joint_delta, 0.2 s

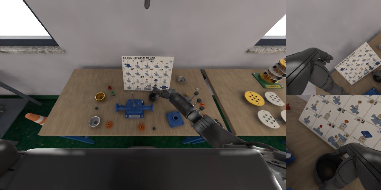R joints 28 19 -43 63 49 -35 8, 559 -94 830, -9 33 -94, 97 26 0, 73, tips 12 -2 105, 20 84 105, 6 84 105, -8 33 50, -18 33 45. L joints 157 10 -121 86 123 -70 62, 477 -11 1467, 0 0 -100, -100 0 0, 81, tips 13 10 103, 18 -89 104, 3 -90 105, -11 -90 102, -24 -88 86. Torso joints 882. Base. Head 0 57. Camera 124 -1 1539, 54 0 -84, 0 -100 0

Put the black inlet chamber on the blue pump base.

R493526511591461447559485t501531498i499486502m500485500r500500499l500501499 L502501500502500500501500 B500500500
